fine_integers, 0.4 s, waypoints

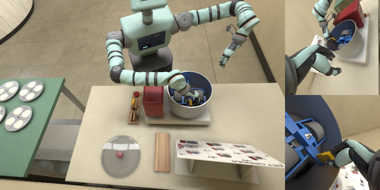R 611 68 204, 24 -12 -96, 34 94 -3, 9, tips 13 26 104, 18 47 105, 4 48 105. L 486 304 304, 5 3 -100, -53 85 0, 37, tips 13 -14 104, 18 -64 105, 3 -64 106. Base. Camera 959 -200 985, -53 3 -84, 27 95 -13
61129,6782,20389,4962,28369,-1154,907,1290,2598,10395,1750,4745,10512,364,4785,10508,48565,30417,30440,-8429,29691,244,3694,1258,-1445,10437,1770,-6412,10504,292,-6386,10554,0,0,0

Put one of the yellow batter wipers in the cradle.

61122,6860,17327,4955,28369,-1150,0,1390,3997,9929,1690,3745,10121,381,4302,10301,48578,30399,30446,-8429,29691,245,3737,1270,-1420,10438,1767,-6419,10501,295,-6323,10547,14,-9,-4
